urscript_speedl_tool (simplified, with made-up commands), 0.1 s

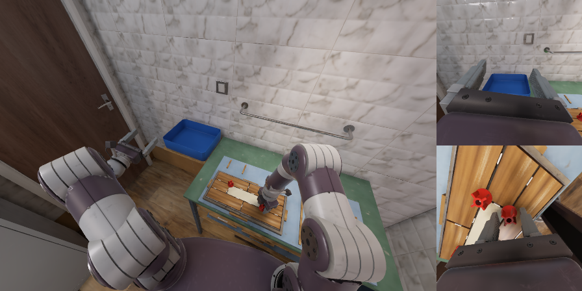R 233 751 318, 0 100 0, 29 0 -96, 45. L -326 426 492, 34 -7 94, 92 21 -32, 94. Base. Camera 826, 0 70 72, 100 0 0

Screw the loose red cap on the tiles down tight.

right: speedl(in_tool([-0.001, 0.002, -0.009, 0.00, 0.00, 0.00]), a=5)
right: rq_move(242)
left: speedl(in_tool([0.000, 0.000, 0.000, 0.00, 0.00, 0.00]), a=5)
left: rq_move(0)
set_base([0.000, 0.000, 0.00])
